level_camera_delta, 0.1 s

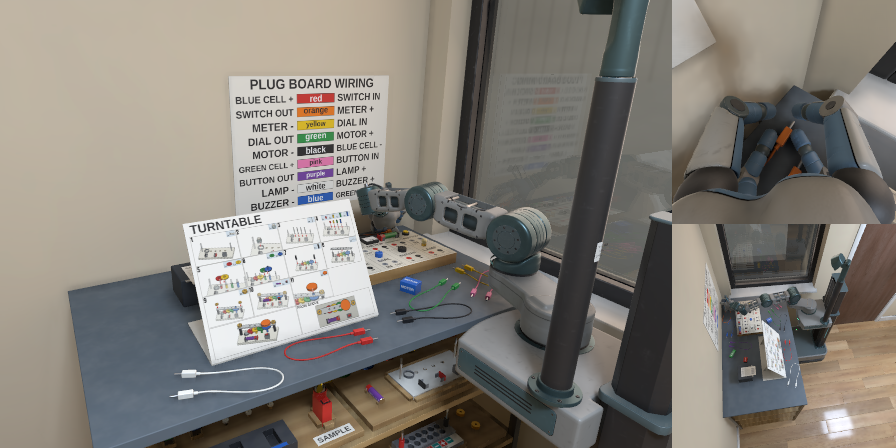R 210 579 1672, 32 58 75, 49 57 -65, 36, tips 0 -28 157, 27 0 157, 0 27 157, -27 0 157. Base. Camera 610, 1 33 94, 100 -2 0

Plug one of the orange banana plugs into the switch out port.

R496500496501502500503t500499500i501500500m500501500r499500500
